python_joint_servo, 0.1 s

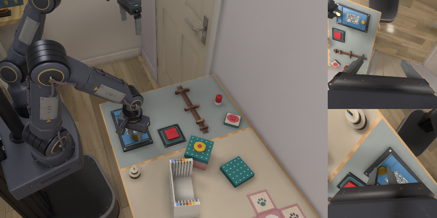R joints -25 17 -39 123 -15 41 -39, 353 -278 889, 0 0 -100, -62 79 0, 25. L joints -34 45 -4 37 -15 109 28, 521 20 1177, 0 0 -100, 0 100 0, 110. Torso joints 480. Base. Camera 101 -877 1794, 35 55 -76, 84 -54 0
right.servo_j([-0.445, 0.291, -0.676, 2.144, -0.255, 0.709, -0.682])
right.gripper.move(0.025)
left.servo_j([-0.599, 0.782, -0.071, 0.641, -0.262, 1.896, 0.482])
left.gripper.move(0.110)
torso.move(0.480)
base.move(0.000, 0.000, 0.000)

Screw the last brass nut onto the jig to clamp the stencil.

right.servo_j([-0.523, 0.312, -0.778, 2.145, -0.187, 0.695, -0.253])
right.gripper.move(0.000)
